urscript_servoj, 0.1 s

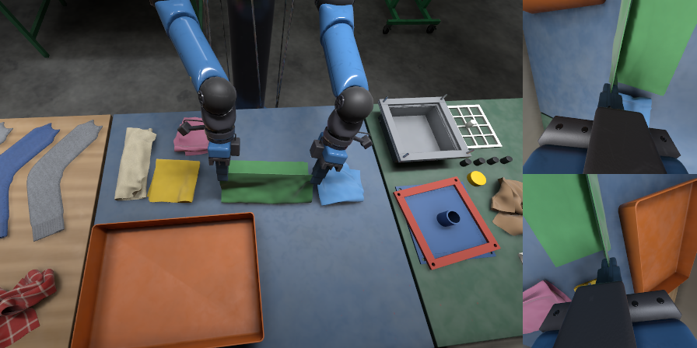R joints -26 0 91 -12 -68 -62, 496 -62 110, 43 -1 -90, 90 0 43, 2. L joints 3 -5 96 11 -67 -97, 498 195 109, 41 -16 -90, -91 1 -42, 2. Torso joints 841. Base. Camera 738 10 704, -39 5 -92, 0 100 6
servoj([-0.4533, -0.0017, 1.5917, -0.2126, -1.1922, -1.0756]) # right
rq_move(250) # right
servoj([0.0443, -0.0792, 1.6697, 0.1942, -1.1728, -1.6949]) # left
rq_move(250) # left
set_torso([0.841])
set_base([0.000, 0.000, 0.0000])

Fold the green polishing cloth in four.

servoj([-0.4875, -0.0677, 1.6139, -0.2594, -1.1048, -1.0139]) # right
rq_move(254) # right
servoj([0.0508, -0.1614, 1.6931, 0.2154, -1.0438, -1.7322]) # left
rq_move(255) # left
